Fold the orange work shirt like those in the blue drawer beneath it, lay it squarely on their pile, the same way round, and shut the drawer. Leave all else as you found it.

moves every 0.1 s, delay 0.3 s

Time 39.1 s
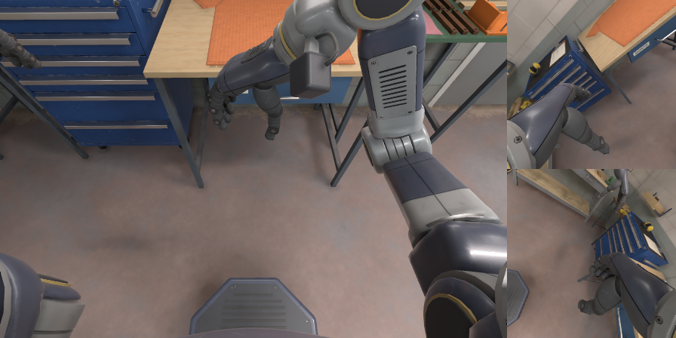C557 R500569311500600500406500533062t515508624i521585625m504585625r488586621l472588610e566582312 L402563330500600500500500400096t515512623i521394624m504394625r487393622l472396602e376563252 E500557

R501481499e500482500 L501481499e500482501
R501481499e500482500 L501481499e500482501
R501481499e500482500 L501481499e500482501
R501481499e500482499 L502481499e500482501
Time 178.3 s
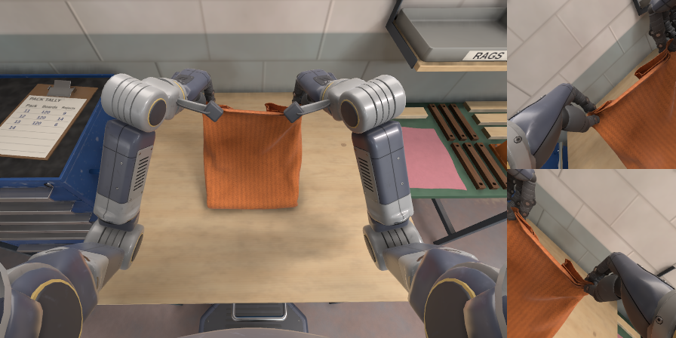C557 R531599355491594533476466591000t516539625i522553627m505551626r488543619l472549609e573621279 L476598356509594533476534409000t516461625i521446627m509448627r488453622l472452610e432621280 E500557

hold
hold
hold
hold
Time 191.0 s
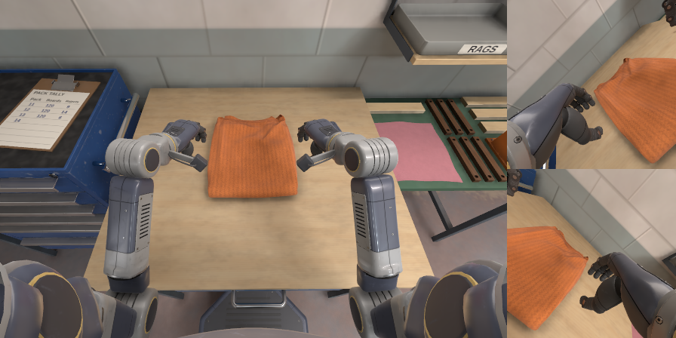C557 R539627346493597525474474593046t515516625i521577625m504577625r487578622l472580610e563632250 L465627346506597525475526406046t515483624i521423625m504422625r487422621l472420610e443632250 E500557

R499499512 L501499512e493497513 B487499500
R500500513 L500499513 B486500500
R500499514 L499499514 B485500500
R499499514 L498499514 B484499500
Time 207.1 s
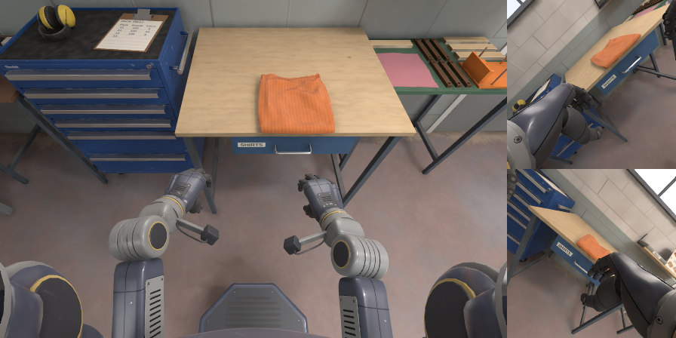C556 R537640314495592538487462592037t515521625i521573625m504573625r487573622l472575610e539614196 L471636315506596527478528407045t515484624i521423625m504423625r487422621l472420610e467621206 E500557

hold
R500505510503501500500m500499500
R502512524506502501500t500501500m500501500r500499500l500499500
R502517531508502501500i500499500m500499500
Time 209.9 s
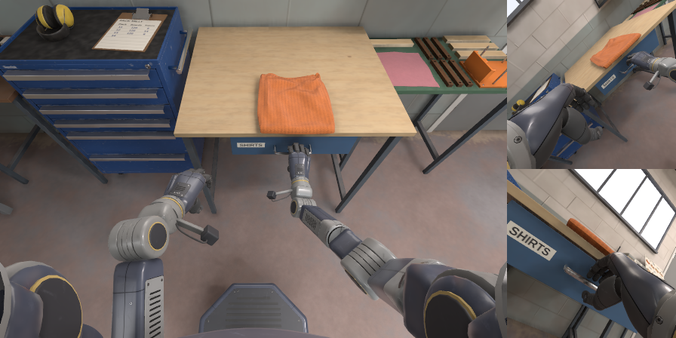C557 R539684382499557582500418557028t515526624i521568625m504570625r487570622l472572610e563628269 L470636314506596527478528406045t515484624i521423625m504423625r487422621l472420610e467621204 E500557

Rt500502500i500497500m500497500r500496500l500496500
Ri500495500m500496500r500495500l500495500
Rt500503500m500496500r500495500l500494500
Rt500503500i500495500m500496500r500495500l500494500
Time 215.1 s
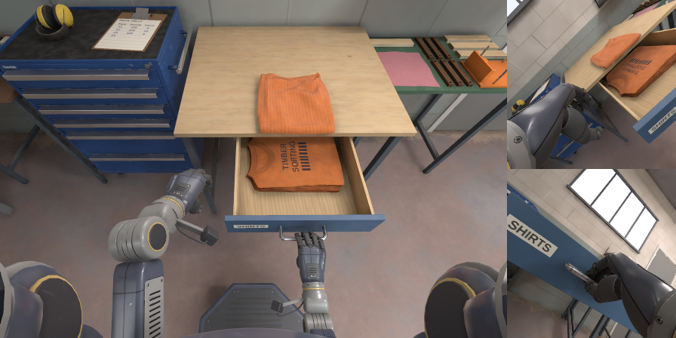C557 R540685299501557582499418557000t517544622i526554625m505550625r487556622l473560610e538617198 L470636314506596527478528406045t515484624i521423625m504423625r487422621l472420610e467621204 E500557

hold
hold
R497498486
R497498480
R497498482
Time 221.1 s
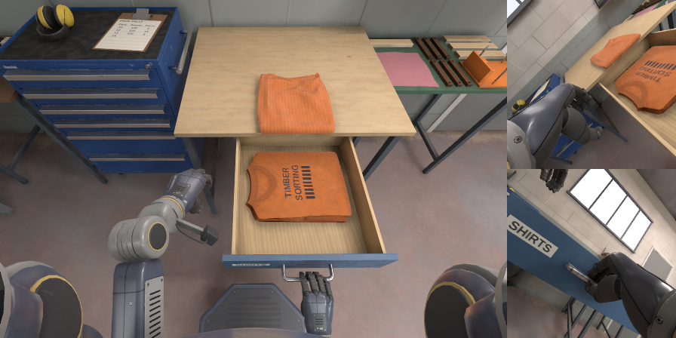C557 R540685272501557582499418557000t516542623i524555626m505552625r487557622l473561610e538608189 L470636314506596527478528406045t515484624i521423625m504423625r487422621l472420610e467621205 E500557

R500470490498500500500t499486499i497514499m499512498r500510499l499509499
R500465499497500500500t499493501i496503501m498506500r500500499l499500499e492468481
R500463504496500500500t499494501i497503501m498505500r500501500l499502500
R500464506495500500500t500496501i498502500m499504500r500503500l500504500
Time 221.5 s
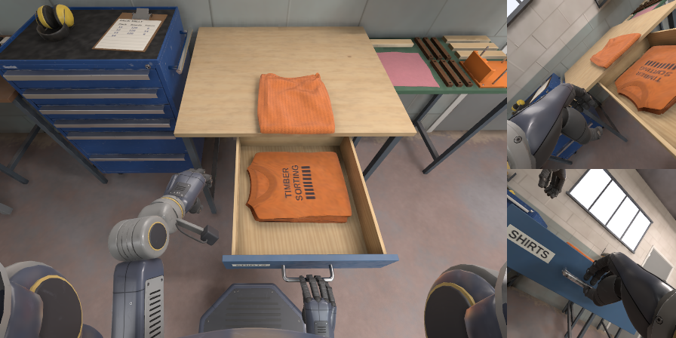C557 R539680267500558581500419558010t516535623i526561625m506560625r487565622l473567610e538602184 L470636314506596527478528406045t515484624i521423625m504423625r487422621l472420610e467621205 E500557

R500472510496500500500
R501481514497501500500t500497500i499503500e532488488
R500486515497501500500i499501500e561497488
R499489513496500500500e558500494
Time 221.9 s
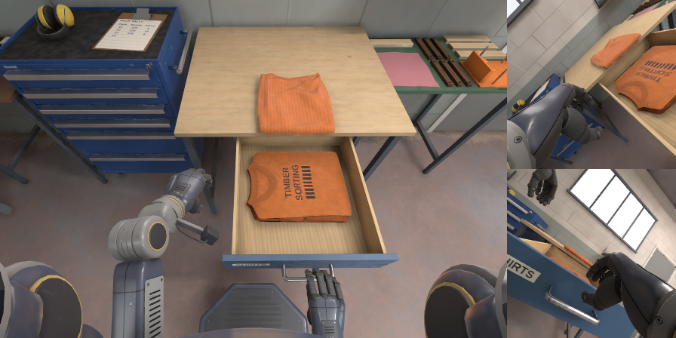C557 R539664268500564577499423564031t515524624i522570626m504570625r487570622l472572609e535586176 L470636314506596527478528406045t515484624i521423625m504423625r487422621l472420610e467621205 E500557

R500487516495500500500t500498500i500502500m500502500r500502500l500502500e541500499
R498482528493500500500e520500500
R497478538490499500500t500497500i500503500m500504500r500504500l500503500
R497477542489498500500
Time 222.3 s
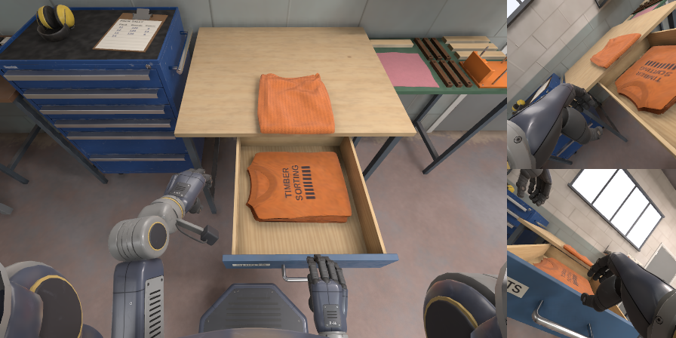C557 R539657274500568573500427568036t515521624i521572625m504572625r487573621l473575609e554584172 L470636314506596527478528406045t515484624i521423625m504423625r487422621l472420610e467621205 E500557

R498479541489497499500t500496500i500503500m500503500r500503500l500503500
R499482539490496499500t500497500m500502500r500502500
R500484539491496500500t500497500i500503500m500503500r500503500l500503500
R500487537491497500500t500498500m500502500
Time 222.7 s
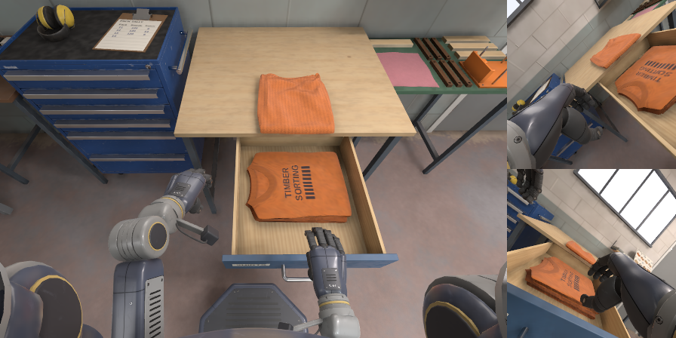C557 R538649288499578563499437578042t515519624i521575625m504576625r487576621l473578609e556585173 L470636314506596527478528406045t515484624i521423625m504423625r487422621l472420610e467621205 E500557

R499490535491497499500t500497500i500503500m500502500r500503500l500503500
R498492532492497499500t500498500
R499495526493498500500m500501500e489534536
R500497514
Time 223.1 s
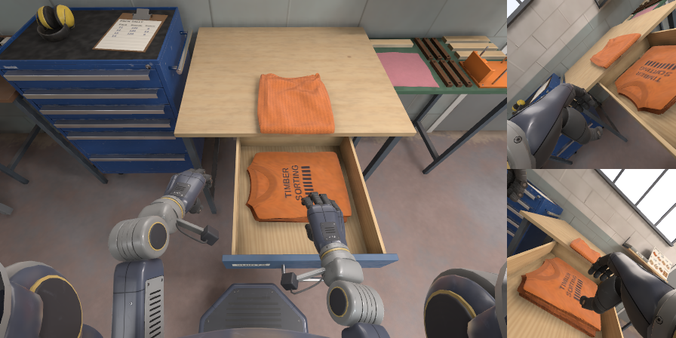C557 R538642305496586551494449586048t515515624i521578625m504579625r487579621l473581609e544599181 L470636314506596527478528406045t515484624i521423625m504423625r487422621l472420610e467621205 E500557

hold
R500500499
hold
hold
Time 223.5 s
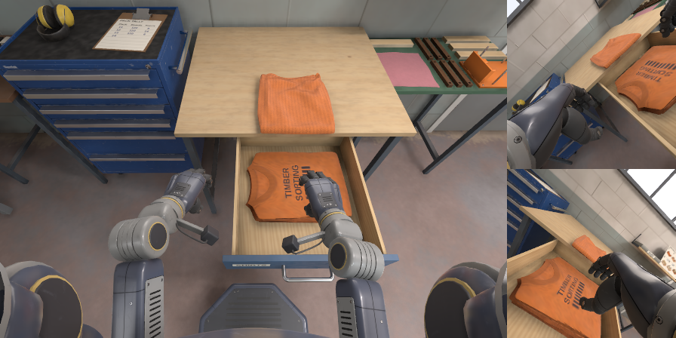C557 R538640316496591542491458590052t515514624i521580625m504580625r487581621l473583609e538613194 L471636314506596527478528406045t515484624i521423625m504423625r487422621l472420610e467621204 E500557

Re506502499
hold
hold
hold
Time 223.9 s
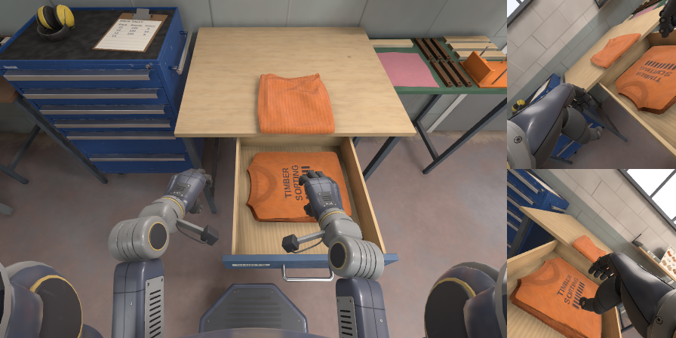C557 R537640316496590542491457590052t515514624i521580625m504580625r487581621l473583609e538613195 L470636314506596527478528406045t515484624i521423625m504423625r487422621l472420610e467621205 E500557

hold
B501499500
B504493500
B510482500
B516470500
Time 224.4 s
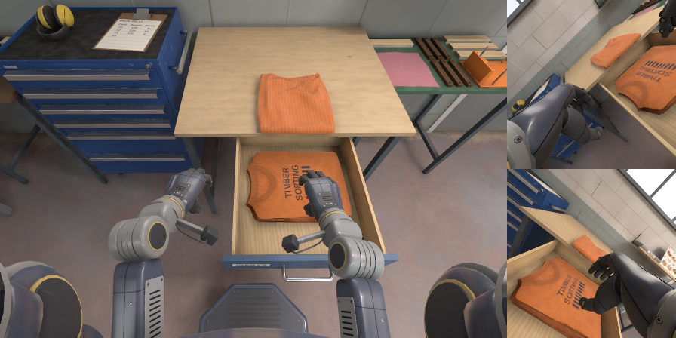C557 R537640316495590542491457590052t515514624i521580625m504580625r487581621l473583609e539614195 L470636314506596527478528406045t515484624i521423625m504423625r487422621l472420610e467621205 E500557

B521459500
B525452499
B527448499
B527448500
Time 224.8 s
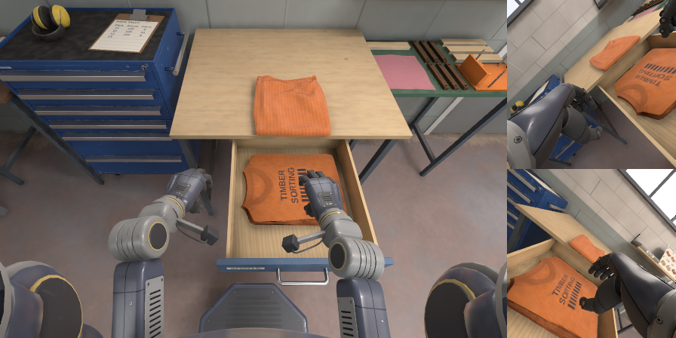C556 R539639316496590543491457590052t515514624i521580625m504580625r487581621l473583609e542614196 L472636315507596528478528407045t515484624i521423625m504423625r487422621l472420610e469621206 E500557

B526452500
B523458500
B518467499
B512477500
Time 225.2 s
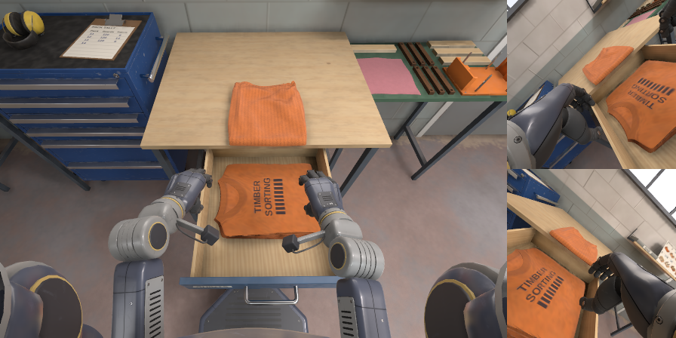C557 R537640316495591542491457590052t515514624i521580625m504580625r487581621l473583609e538614194 L470636314506596527478528406045t515484624i521423625m504423625r487422621l472420610e466621204 E500557

B505490500
hold
hold
hold
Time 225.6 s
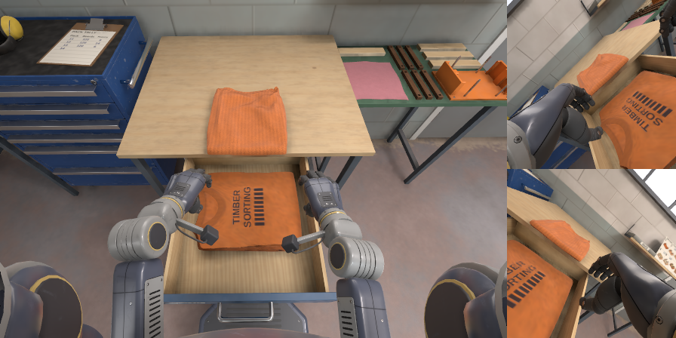C557 R537640316495591542491458590052t515514624i521580625m504580625r487581621l473583609e537613193 L470636314506596527478527406045t515484624i521423625m504423625r487422621l472420610e465621204 E500557

hold
hold
hold
hold
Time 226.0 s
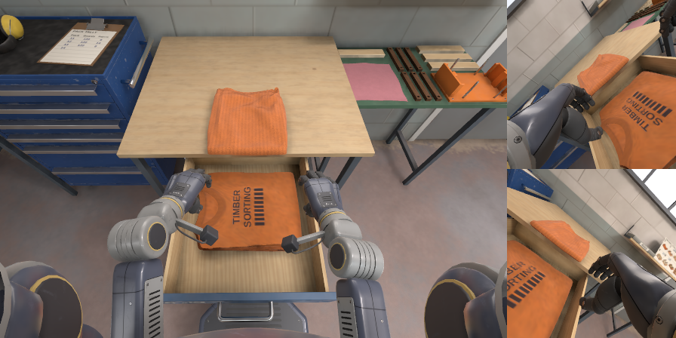C556 R538639316496590542491457590052t515514624i521580625m504580625r487581621l473583609e540613195 L471636314506596527478528407045t515484624i521423625m504423625r487422621l472420610e468621205 E500557

hold
hold
B496506500
B488516500
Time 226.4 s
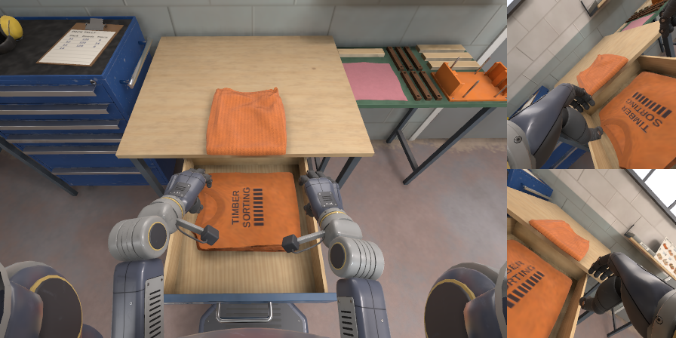C557 R537640316495591542491457590052t515514624i521580625m504580625r487581621l473583609e539614194 L470636314506596527478528406045t515484624i521423625m504423625r487422621l472420610e467621205 E500557

B478528500
B471537500
B469542500
B471540500
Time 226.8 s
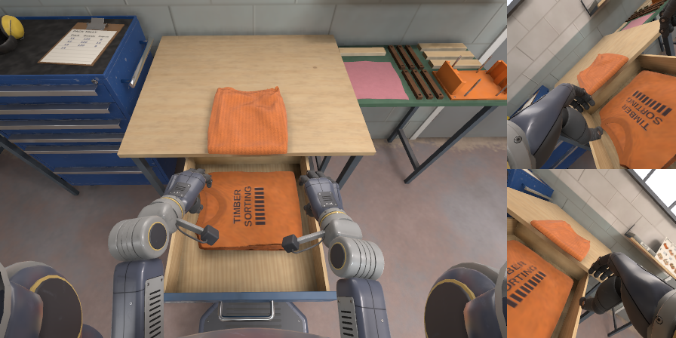C557 R537640315495591542491458590052t515514624i521580625m504580625r487581621l473583609e537613193 L470636314506596527478527406045t515484624i521423625m504423625r487422621l472420610e465621203 E500557

B476532501
B485519501
B495507500
hold
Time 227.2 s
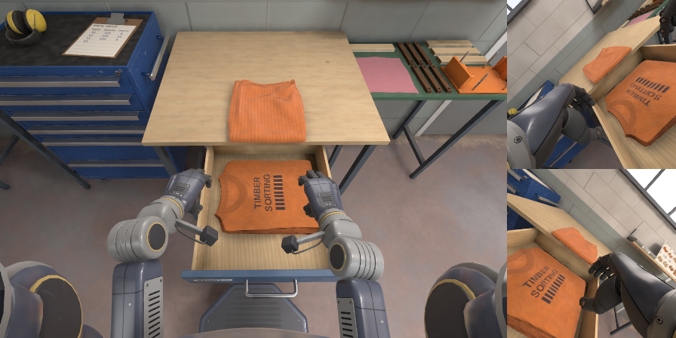C556 R538639316496590543491457590052t515514624i521580625m504580625r487581621l473583609e540613196 L471636315506596528478528407045t515484624i521423625m504423625r487422621l472420610e468621206 E500557

hold
hold
hold
hold
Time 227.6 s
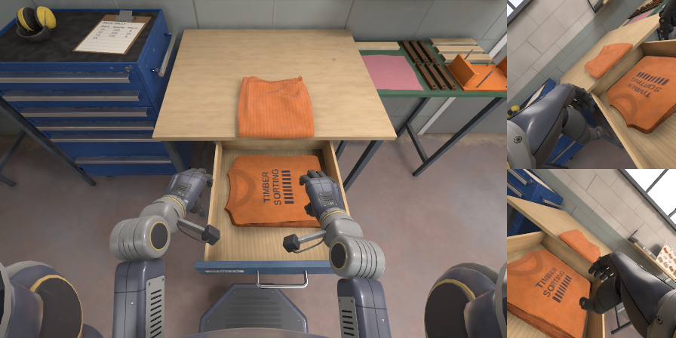C556 R538640316496590542491457590052t515514624i521580625m504580625r487581621l473583609e540614195 L471636315506596527478528407045t515484624i521423625m504423625r487422621l472420610e467621205 E500557

hold
hold
hold
hold
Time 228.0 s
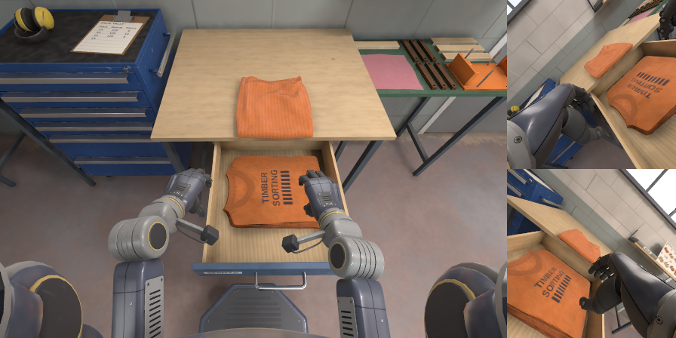C557 R537640316495590542491457590052t515514624i521580625m504580625r487581621l473583609e539614195 L471636314506596527478528406045t515484624i521423625m504423625r487422621l472420610e467621205 E500557

R500500511 L501500512m500499500
R500499522500499500500 L502500524501499500500t500501500i500499500m500498500r500499500l500499500
R501500529499498500500 L502500531
R502501531499498500500t500499500i500501500m500501500 L503501533501499500500t500502500i500498500r500498500l500498500
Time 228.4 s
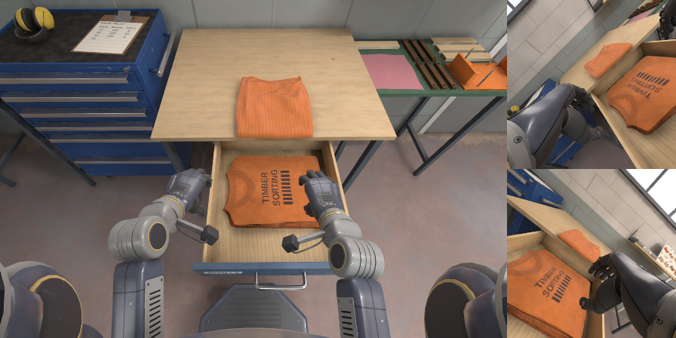C557 R537640316495591542491457590052t515514624i521580625m504580625r487581621l473583609e539613194 L470636314506596527478528406045t515484624i521423625m504423625r487422621l472420610e467621205 E500557

R503500531500498500500 L505501534m500499500
R503499531500498500500m500501500r500501500l500501500 L506501533502499499500t501502500i500498500m500498500r500498500
R504500531500498500500 L506501533m500499500
R505500531500498500500t500499500i500501500m500501500 L508501533502499499500t500502500i500498500m500498500r500498500l500498500
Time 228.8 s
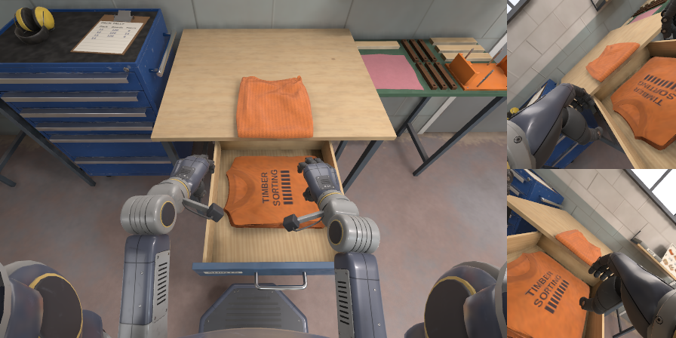C557 R538640328495591541489458590052t515513624i521580625m504580625r487581621l473583609e542624208 L472636327506596528479529406048t514484624i521422625m504421625r487421621l472419610e460629219 E500557

R505500530500498500500 L509502532502499500500
R506500529500498500500t500498500i500501500m500501500r500501500l500501500 L510503530502499500500t500502500i500498500m500498500r500498500l500498500
R507500526500498500500t500499500 L510503527502498499500
R508500524501498500500t500499500i500501500m500501500r500502500 L511503524502498499500t500502500i500498500m500498500r500498500l500499500
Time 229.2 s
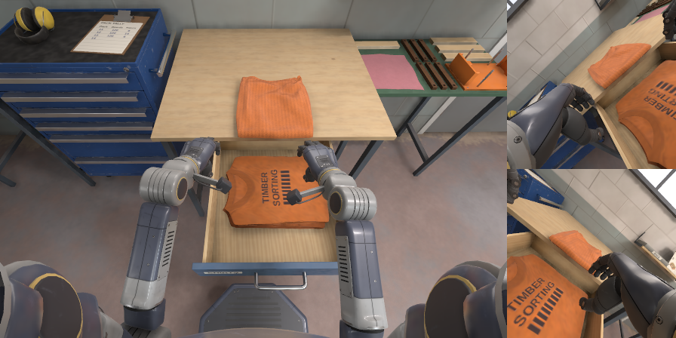C557 R540640342493591541486459590054t515513624i521581625m504581625r487582621l473584609e550631225 L474637342506595530481531407051t515486624i521420625m504420625r487419621l472417610e450633236 E500557

R508501521502497500500 L512504519504498500500t500502500
R509503517503497501500t500498500i500502500m500502500l500501500 L513506515507497500500t500502500i500498500m500498500r500498500l500498500
R511508513508497502500 L515511511511495499500
R514514509513496504500t500498500i500502500m500502500r500502500l500502500 L518517507515494499500t500502500
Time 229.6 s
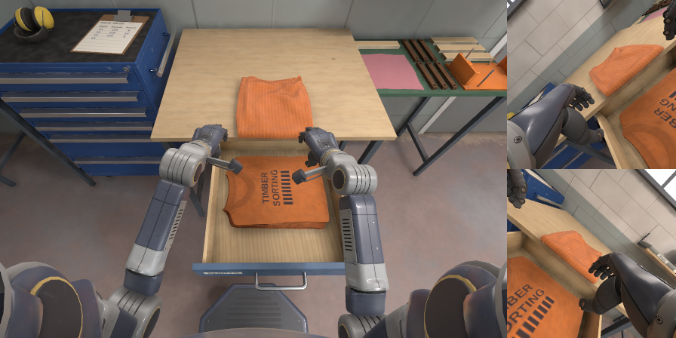C557 R543641354492591540483459590056t515511624i521582625m504582625r487583621l473585609e556633238 L479639355506594532483533407055t515488624i521418625m504418625r487417621l472415610e443632249 E500557

R516519506514497504500 L520520504516494499500i500499500m500499500r500499500
R516521505514498503500 L520521503515495499500
R514522505513498503500t500498500i500501500m500501500l500501500 L519521503514495499500t500501500i500499500m500499500r500499500l501499500
R514522505513497504500 L517520503513495499500t500501500m500499500
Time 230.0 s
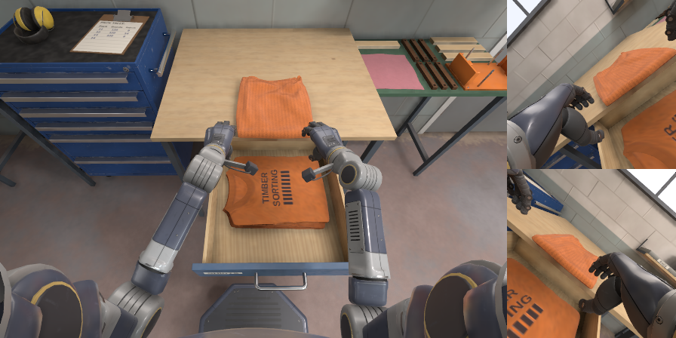C557 R547644361487586549479449583060t515510624i521584625m504584625r487584621l473587609e557633240 L486644361504588547490547412059t515490624i521416625m504416625r487415621l472413610e445633248 E500557

R512519506513497503500i500502500m500502500r500501500l500501500 L515518505514495499500t500502500i500498500m500498500r500498500l500498500
R509514509513497503500 L513516507515494499500
R505509512512498503500m500501500 L510511509514495499500t500501500
R500503517508499502500 L505505514510497499500
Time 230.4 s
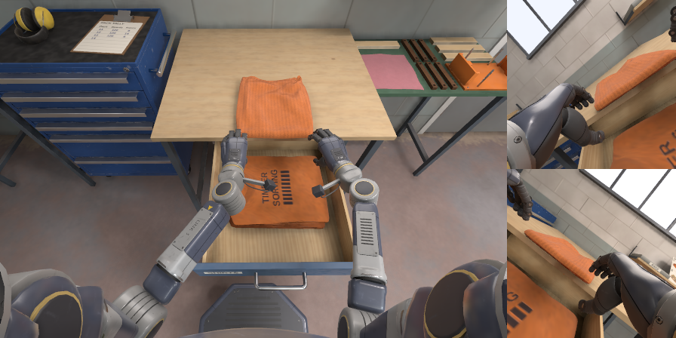C557 R554654365480574565480432571062t515508625i521585625m504585625r487586621l473588609e555633239 L494653364500577564497564423061t515491624i521415625m504415625r487414621l473412610e446633247 E500557

R494500522 L500502520505498499500l500498499
R491499524 L498500525502499499500
R490500523 L497500527l500499499
R491501520 L498502524
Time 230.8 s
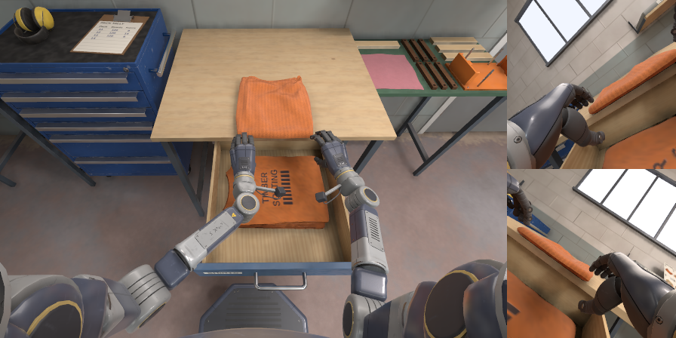C557 R556659371475562575481421559064t515508625i521587625m504587625r487586621l473589609e559633245 L498659369496563578502578437064t515493624i521414625m504413625r487413621l472412610e446631257 E500557

R494502516 L498502519
R497501508 L499501509l499498499
hold
R499499498 L499499498
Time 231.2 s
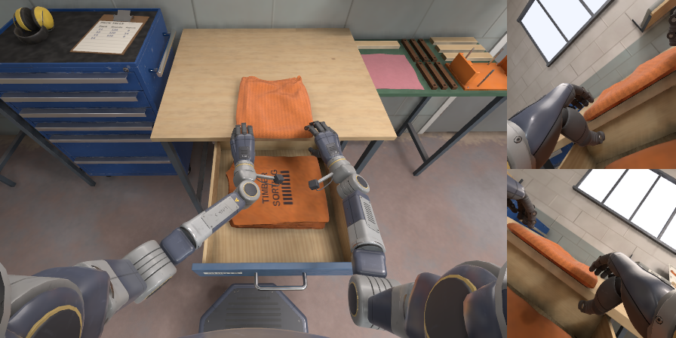C557 R552659381475561575481421558064t515508625i521587625m504587625r487586621l473589609e563632254 L498659380496562579503579438064t515493624i521413625m504413625r487413621l473414610e448628268 E500557

Ll499495499
R499499499
Ll500497499
Ll500497499
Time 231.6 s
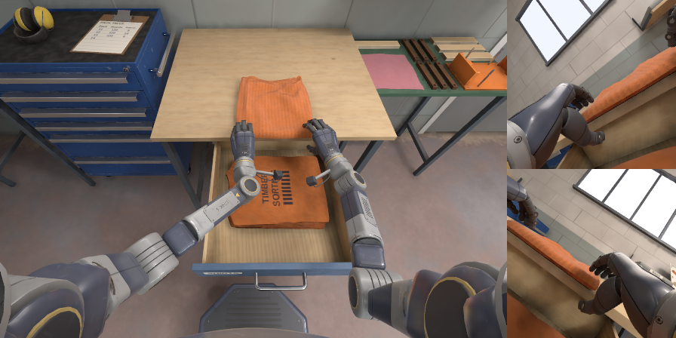C557 R552660383475561575481421558064t515508625i521587625m504587625r487586621l473589609e563631257 L498660383496562579503579438064t515493624i521413625m504413625r487413621l473416611e449627271 E500557

L500499499
Ll499498499
R499502500 L500502500
R499507503i500499500m500499500r501499500 L499507503t500499500i500501500m500501500r500501500l499498499
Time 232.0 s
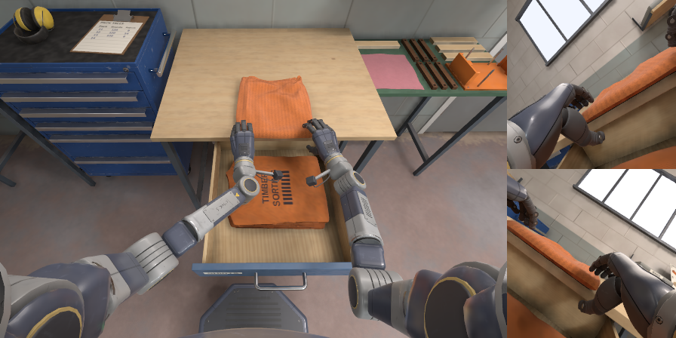C557 R551660383475561575481421558064t515508625i521587625m504587625r487586621l473589609e563631257 L498660383496562579503579438064t515493624i521413625m504413625r487413621l473413610e449627271 E500557

R499509504t501503500i500498500l500498500 L499510504t500496500i500502500r500502500l499499499
R499509502t501512500i499494500m500497500r500497500l500497500 L500509502t501488500i499506500m500503500r500504500l499500499
R499508500t500503500i500498500m500499500r500494500l500494500e503499504 L500507500t500497500i500502500m500501500r500506500l499503499
R499505499t500513499i500492500m500495500r500493500l499494500e503499503 L499505499t501488499i500507500m500505500r500507500l499503498
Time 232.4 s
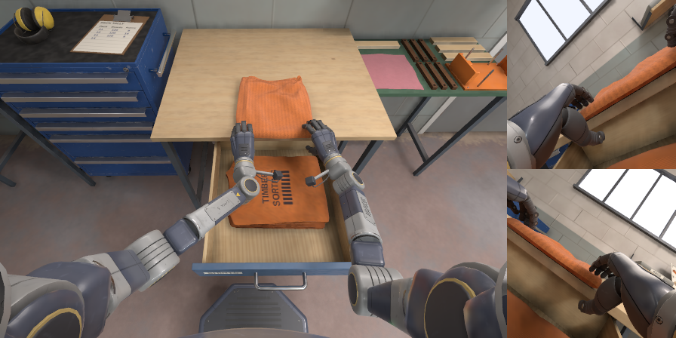C557 R551662385475561575481421558064t515508625i521586625m504586625r488586621l473589609e563631258 L497662384496562579503579438063t515492624i521414625m504414625r487413621l473415610e449627272 E500557

R500502497t500498500i500498500m500497500r500499500l499499500e501499500 L499503497t500503500i500502500m500503500r500501500l500496498
R499500494t500504500i500496500m500498500r500497500l500497500 L499500494t500502500i500501500m500501500r500501500l500497499
R499500492t500495500i500498500m500497500r500499500l500501500 L499500492500500500500t499504500i500503500m500503500l500499500
R499500490t500499500i500499500m500498500r500499500l500499500 L500500490i500501500m500502500l500501500
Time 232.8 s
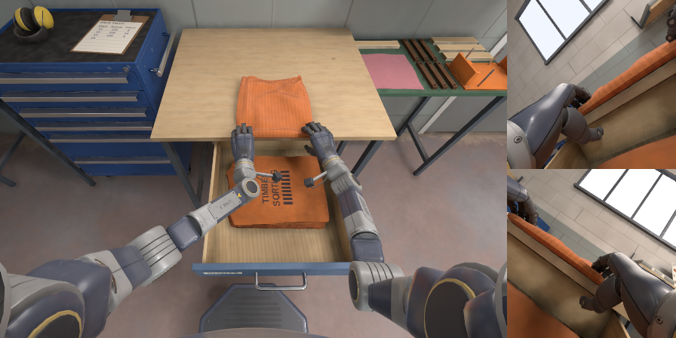C557 R551665385475561575481421558050t515518624i521582626m504583625r488580621l473582609e564630260 L497665385496561579503579439050t516482624i521418626m504417625r487420621l472419610e450626274 E500557

R499500490501500500500t500501500m500499500r500497500l500498500 L500499490501500500500t500499500m500501500r500503500l500504500
R499499492t500508499i500496499m500498499l500497500 L499499492t501489499i500506500m500503500l500504500
R499499495501500500500t500503500i500496500m500495500r500496500l500497500 L499499496501500500500t500496500i500504500m500505500r500504500
R499498498501500501500t500501500i500495500m500495500r500496500l500497500 L499498499502500500500t500497500i500505500m500505500r500504500l500504500
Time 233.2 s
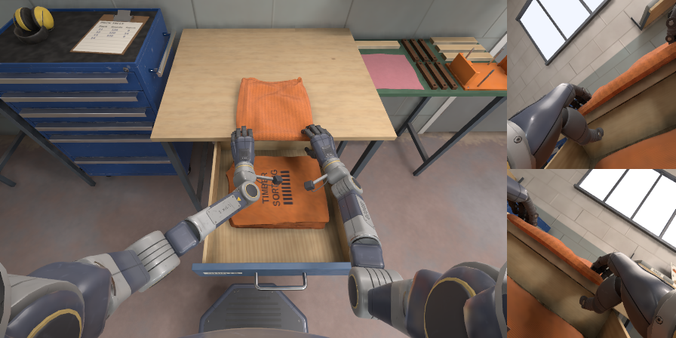C557 R551665382475561575481421558052t515515624i521582626m504582626r488580621l473582609e563631257 L498665381496561579503579439053t515486624i521417626m504417625r487419621l472416609e450627272 E500557

R499497501501500501500t500501500i500495500m500495500r500495500l500496500 L499498500t499499501i500505500m500505500r500505500l500505500
R499497501502500500500t500503500i500495500m500495500r500495500l500496500 L500497501502500500500t500497501i500506500m500506500r500505500l500505500
R499497501502500500500i500495500m500495500r500495500l500496500 L500497501t500497500i500506500m500506500r500505500l500505500
R499497501501500501500t500503500i500494500m500494500r500495500l500496500 L499497501502500500500t500496500i500506500m500506500r500505500l500504500
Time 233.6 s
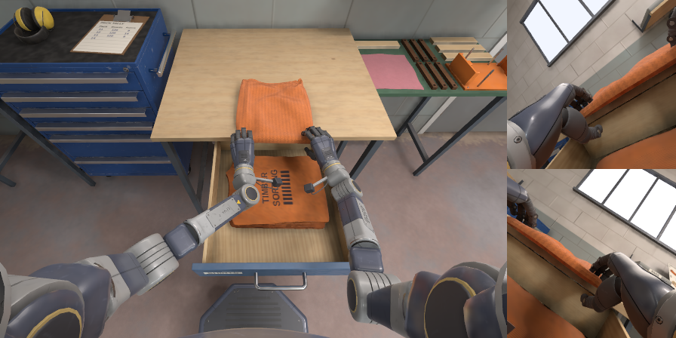C557 R551664381475559576482419556044t515520624i521578625m504579625r488576622l473577609e563631255 L497664380496559580503581441044t515480624i521421626m504421626r487424622l472422609e449627271 E500557

R499497500501500501500t500503500i500495500m500494500r500495500l500495500 L499497500t500495500i500506500m500506500r500505500l500505500
R499497500502500500500t500503500i500495500m500494500r500495500l500495500 L499497500501500500500i500507500m500506500r500505500l500505500
R499497500502500500500t500503500i500495500m500494500r500495500l500495500 L500497500502500500500t500495499i500507499m500507499r500505500l500505500
R499497500502500501500t500504500i500495500m500494500r500495500l500495500 L500497500t500495499i500507499m500507499r500505500l500504500
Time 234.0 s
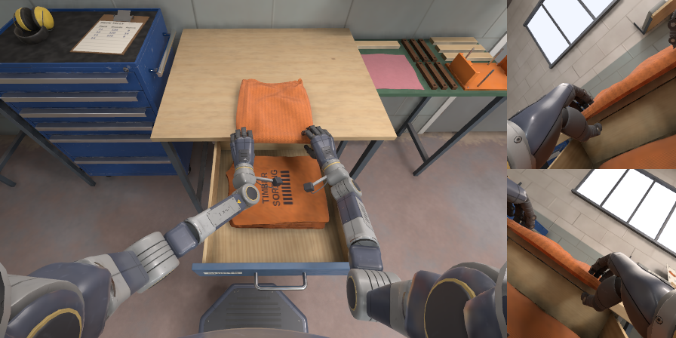C557 R550663382474557578482418555035t515523624i521572625m504573626r488570622l473572609e563631256 L497663381496557582503582443034t515476625i521427626m504427626r487430622l472428609e449627272 E500557

R499497500t500504500i500494500m500494499r500494500l500495500 L500496500502500500500t500495500i500507500m500507500r500505500l500505500
R499496500502500500500t500505500i500494500m500493499r500495500l500495500 L499496500i500505500m500506500r500505500l500505500
R499496499i500494500m500494499r500494500l500495500 L499497500502500500500i500506500m500506500r500505500l500505500
R499497498501500501500t500504500i500494500m500495500l500496500 L499498499502500500500t500496500i500507499m500507499r500505500l500504500
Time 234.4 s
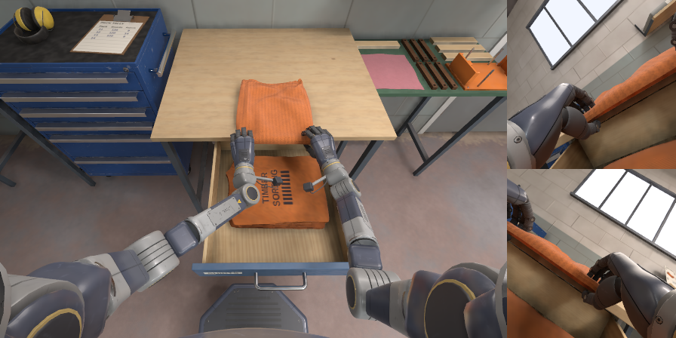C557 R550662382474555579483416552025t515527624i521567626m504567626r487564622l473566609e562631257 L498662382496555583503583445021t515470624i521434625m504434626r487436622l472434609e449627272 E500557

R499498498502500501500t500504500i500493500m500495500r500494500l500495500 L500498498502500500500t500495500i500507500m500507499r500506500l500505500
R500499498t500505500i500493500m500495500r500494499l500495500 Lt500495500i500507500m500507499r501506500l500505500
R500499498501500500500t500505500i500492499m500494499r500494499l500495500 L499499498501500500500t500494499i499507499m500507499r501506500l501505500
Rt500506500i500491499m500493500r500494499l500494500 Lt500493500i499509499m501508499r500506499l501506500
